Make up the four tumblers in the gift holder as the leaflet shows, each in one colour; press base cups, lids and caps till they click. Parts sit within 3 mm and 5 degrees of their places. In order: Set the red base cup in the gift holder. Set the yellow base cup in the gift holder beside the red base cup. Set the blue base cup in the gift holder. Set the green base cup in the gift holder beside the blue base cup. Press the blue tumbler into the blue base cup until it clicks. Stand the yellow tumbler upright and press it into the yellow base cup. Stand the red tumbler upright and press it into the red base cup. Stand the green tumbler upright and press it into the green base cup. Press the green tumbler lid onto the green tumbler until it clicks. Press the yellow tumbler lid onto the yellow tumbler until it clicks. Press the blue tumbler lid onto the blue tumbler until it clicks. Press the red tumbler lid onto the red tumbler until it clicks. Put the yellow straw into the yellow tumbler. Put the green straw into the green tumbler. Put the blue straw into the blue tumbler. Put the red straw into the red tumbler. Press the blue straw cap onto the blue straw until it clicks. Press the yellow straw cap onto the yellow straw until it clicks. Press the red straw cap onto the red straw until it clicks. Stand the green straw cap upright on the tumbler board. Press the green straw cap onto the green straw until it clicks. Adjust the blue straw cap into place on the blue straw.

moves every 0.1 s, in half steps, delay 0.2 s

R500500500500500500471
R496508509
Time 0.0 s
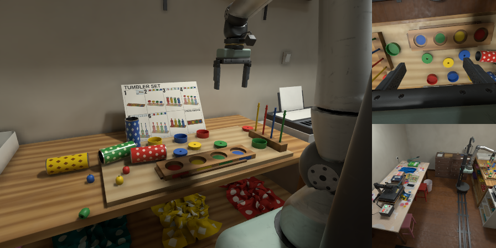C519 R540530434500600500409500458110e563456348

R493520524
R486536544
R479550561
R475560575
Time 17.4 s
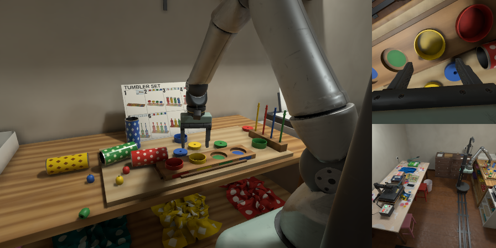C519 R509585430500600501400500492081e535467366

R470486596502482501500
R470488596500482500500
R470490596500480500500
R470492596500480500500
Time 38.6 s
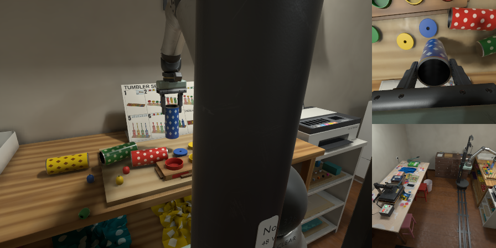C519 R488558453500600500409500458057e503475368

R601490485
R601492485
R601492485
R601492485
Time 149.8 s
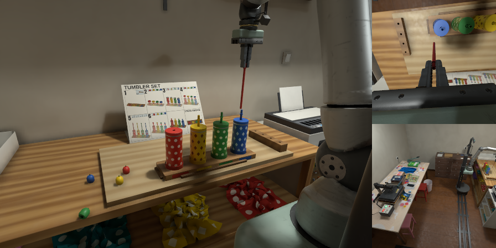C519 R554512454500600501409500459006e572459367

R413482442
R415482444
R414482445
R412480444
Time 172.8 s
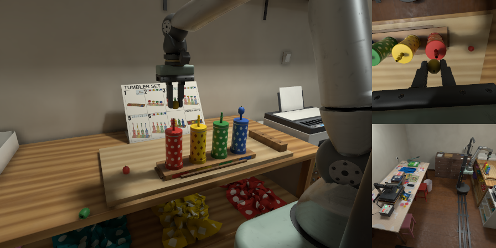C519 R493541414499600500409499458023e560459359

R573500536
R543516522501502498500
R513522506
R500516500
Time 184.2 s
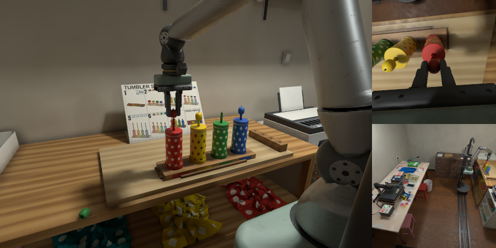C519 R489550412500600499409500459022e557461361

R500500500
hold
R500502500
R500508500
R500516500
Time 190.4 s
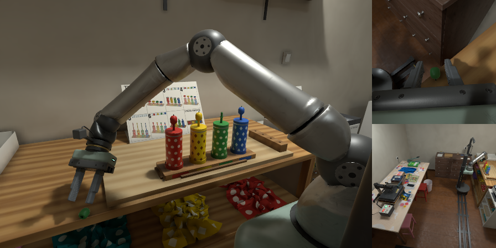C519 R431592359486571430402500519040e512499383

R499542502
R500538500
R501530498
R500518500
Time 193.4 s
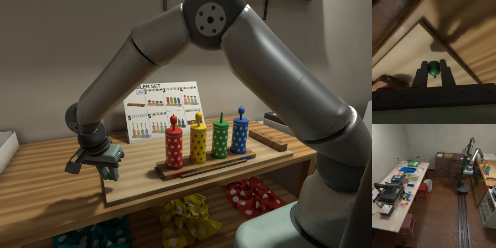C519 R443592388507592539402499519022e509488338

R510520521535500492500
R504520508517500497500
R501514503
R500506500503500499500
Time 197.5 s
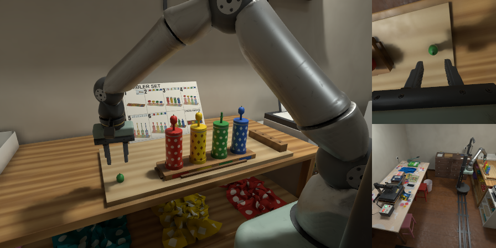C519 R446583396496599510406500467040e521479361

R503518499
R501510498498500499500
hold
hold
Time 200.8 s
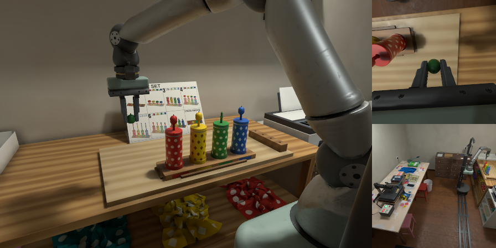C519 R457550401500600501409500458022e539468362

R595478542
R594478540
R594480540
R595480542
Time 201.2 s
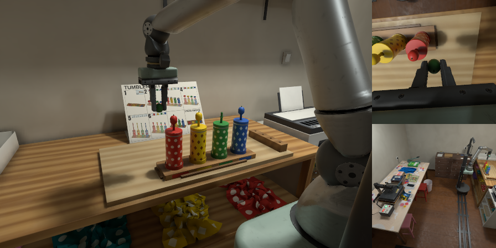C519 R481543410500600501409500458022e552462360

R595478542
R594478540
R594480540
R595482542
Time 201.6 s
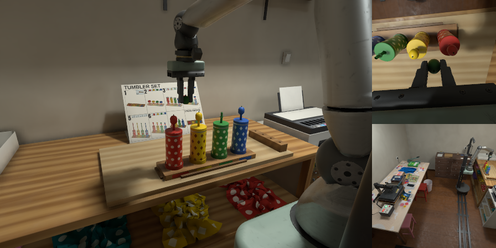C519 R502539420499600501409500458022e563458356

R594488540
R584504536
R569522531
R539528517
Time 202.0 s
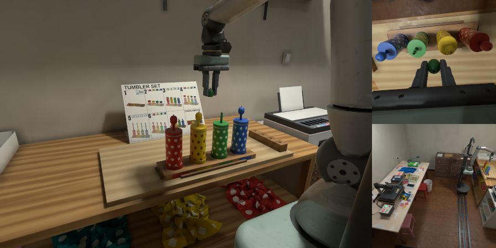C519 R523535428499600501409500458022e570457353

R513526506
R500516500500500500500
hold
hold
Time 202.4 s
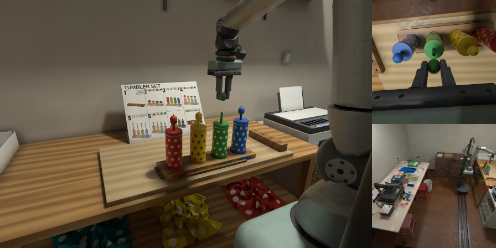C519 R533540433500600501409500458022e572457354

hold
R499516502
R500532500
R500540500
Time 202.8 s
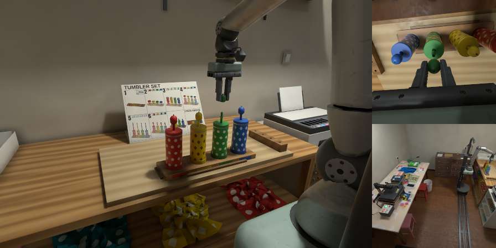C519 R533541432500600500409500458022e571457354

R500538500
R500530500
R500520500
R500510500
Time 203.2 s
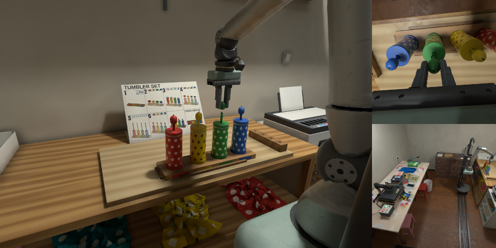C519 R532548433500600500409500458022e570457357

hold
hold
hold
R500508500
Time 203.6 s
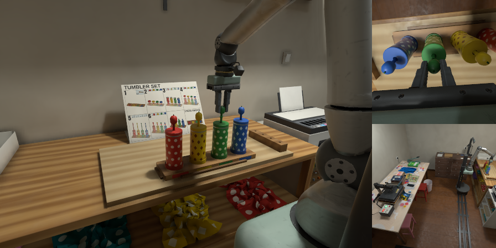C519 R532551433500600500409500458022e569458357

R498516499
R498520499
R500520500
R500520500
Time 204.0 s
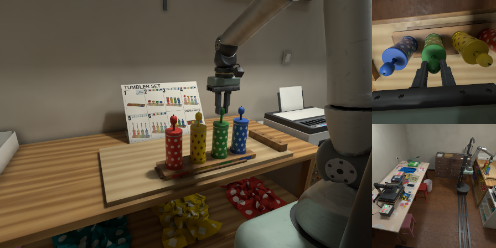C519 R532553432500600500409500458022e569458358

R500526500
R500526500
R501522498
R501512498
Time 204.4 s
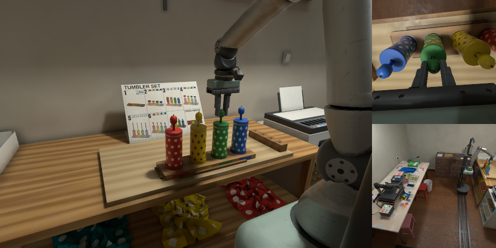C519 R532555433499600501409500458022e568458359

R501500498
R500486500
R498476499
R500480500
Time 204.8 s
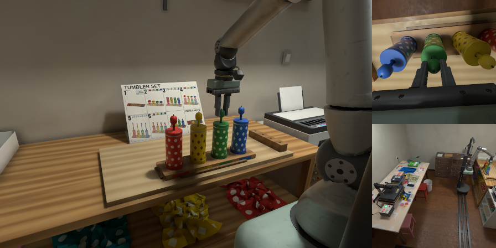C519 R532555433500600501409500458022e569458358

hold
hold
hold
R500506500
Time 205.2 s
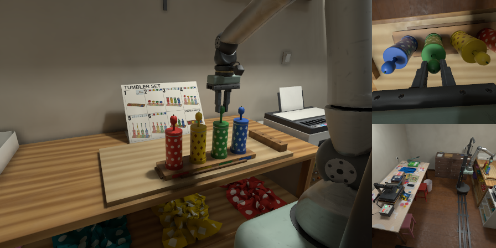C519 R532551433500600501409500458022e569458357

R500514500
R500518500
R500516500
hold
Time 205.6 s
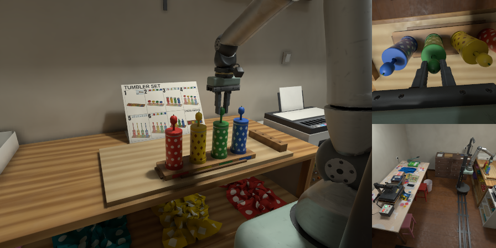C519 R532553432500600500409500458022e569458358

hold
hold
R500500500500500500540
R500500500500500500540
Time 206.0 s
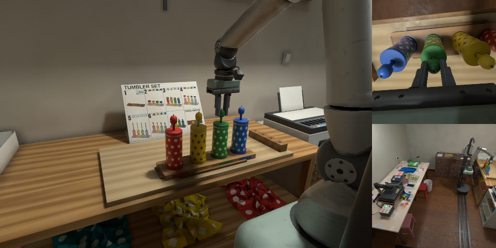C519 R532554433500600500409500458022e569458358

R500500500500500500540
R500500500500500500540
R500500500500500500536
hold
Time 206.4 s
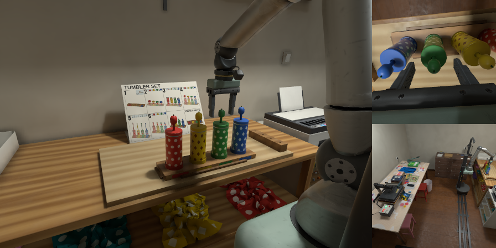C519 R532554432500600500409500458089e569458358

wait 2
R500496500
R500488500
R500474500
R500460500
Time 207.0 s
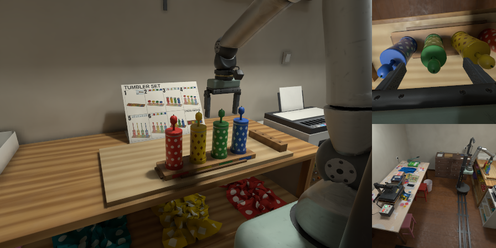C519 R532554433500600500409500458110e569458358

R501442496
R504422491
R507412486
R511410481
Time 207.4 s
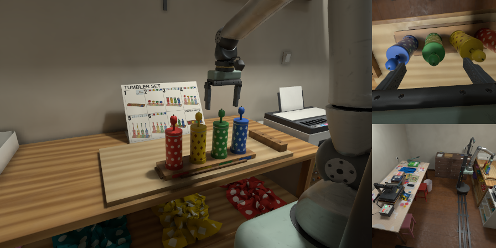C519 R532547432500600500409500458110e571457355

R509422480498500499500
R507442483
R504468491
R502488497
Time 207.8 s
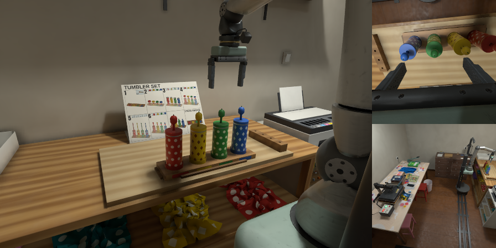C519 R534528429499600501409500458110e576456348

hold
hold
hold
R510512510500492500460
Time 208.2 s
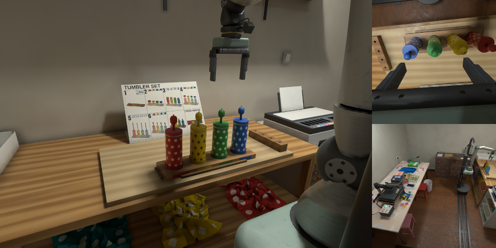C519 R535522427500600500409500458110e577456347

R522524520500482500460
R538540533500470500460
R548552543500462500470
R553560546500458500500
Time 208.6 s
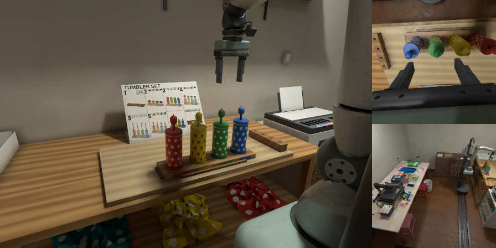C519 R537524428500600500411500454077e576456348

R553564546500456500500
R545568536500458500500
R534570528501464498500
R517562514501480498500
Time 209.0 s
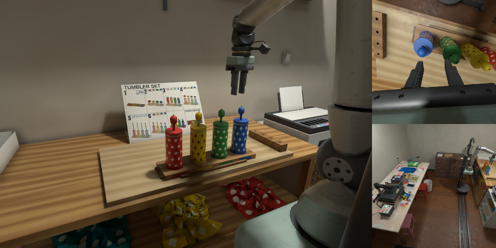C519 R547535438500600500428499431040e574457355

R505550506
R500536500502498501500
R500524500
R500512500
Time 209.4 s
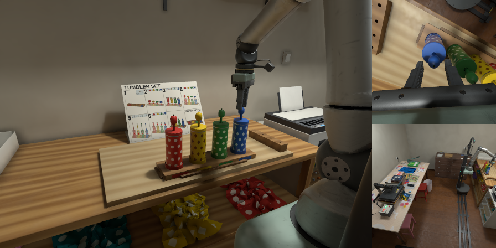C519 R553551443500600499444500417040e572458361

R500504500
hold
hold
R500500500500500500460
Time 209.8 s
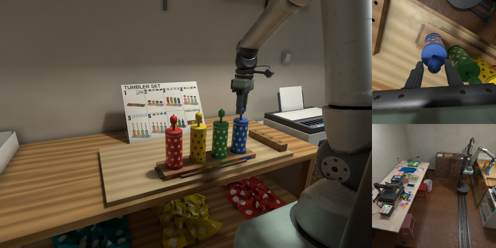C519 R553555443500600500445500417040e571458362

hold
hold
hold
hold
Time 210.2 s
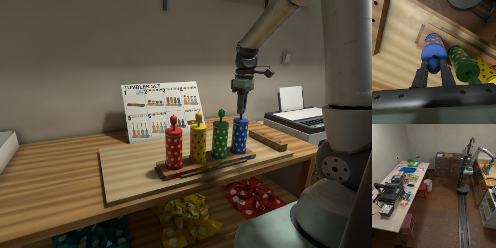C519 R553555443500600500445500417022e571458362

R500496500
R500492500
R500492500501500503500
R501496498504500505500
hold
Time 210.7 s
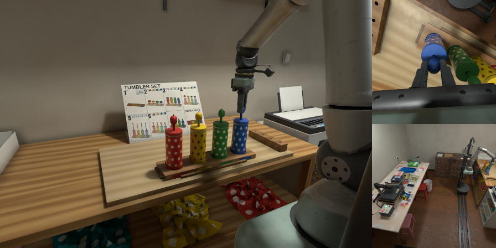C519 R553554443500600500445500417022e571458362

R501504498
R500508500
R500506500
R500504500
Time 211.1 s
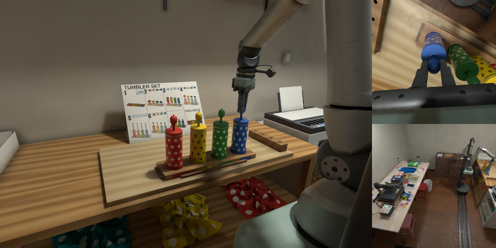C519 R554554442498600502445500417022e572458361

hold
hold
hold
R500500500500500500540
R500500500500500500540
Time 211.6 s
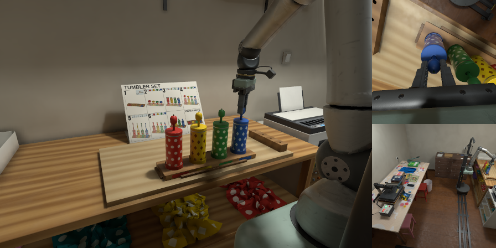C519 R554554442498600502445500417022e572458361

R500500500500500500540
R500500500500500500540
R500500500500500500540
hold
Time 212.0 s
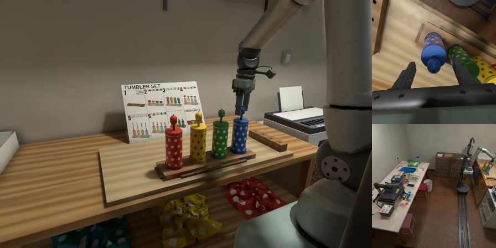C519 R554555442498600502445500417085e572458361

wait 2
R500494500
R500482500
R500464500500504500500
R498448499500508500500
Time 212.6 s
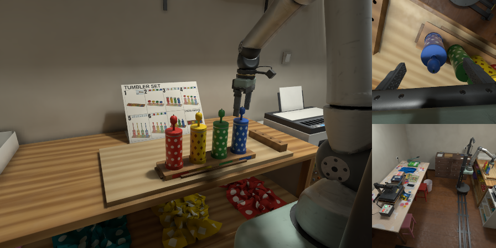C519 R554554442498600502445500417110e572458361

R488432489500520500500
R472420473498538499500
R460416460497550498500
R453420453497552498500
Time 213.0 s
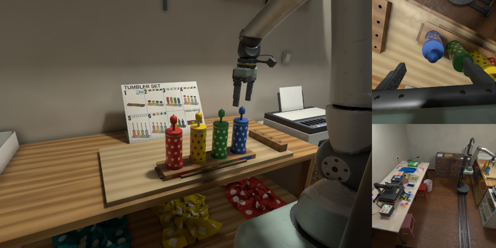C519 R553543442498600502438500422110e574457356

R455434456497546498500
R463452465498536499500
R478472480498522499500
R491488492
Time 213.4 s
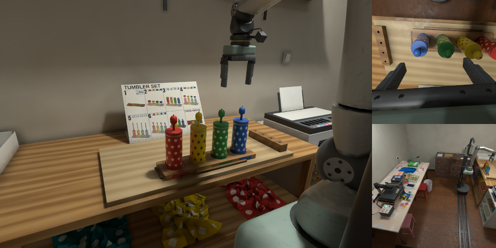C519 R543526432500600501414500449110e577456349

R498498499499502502500
hold
hold
hold
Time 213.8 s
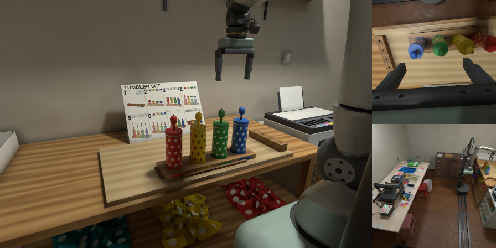C519 R540522429500600500409500458110e577456347

hold
hold
hold
hold
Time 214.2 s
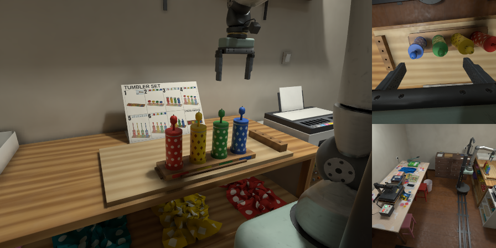C519 R540522429500600500409500459110e577456347

hold
hold
hold
hold
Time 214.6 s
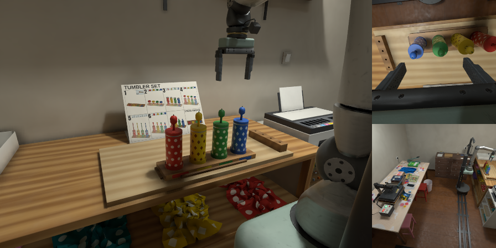C519 R540522429500600500409500458110e577456347

done
